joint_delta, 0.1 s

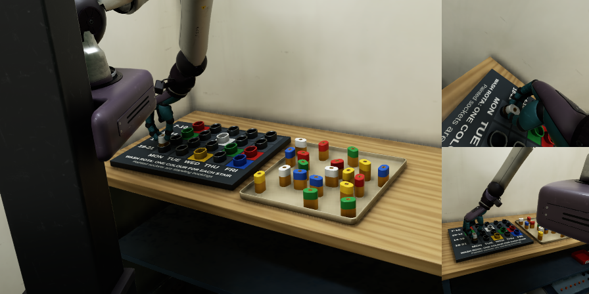R joints 30 74 28 89 29 22 -117, 544 44 65, 0 0 -100, 36 93 0, 15, tips 14 31 124, 24 61 125, 6 62 125, -10 43 56, -22 42 51. Torso joints 913. Camera -842 -457 629, 90 22 -39, 20 -98 -9

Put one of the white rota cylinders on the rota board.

R500497500502500501501499t501499500i500501500m500501500r500500500l501499501
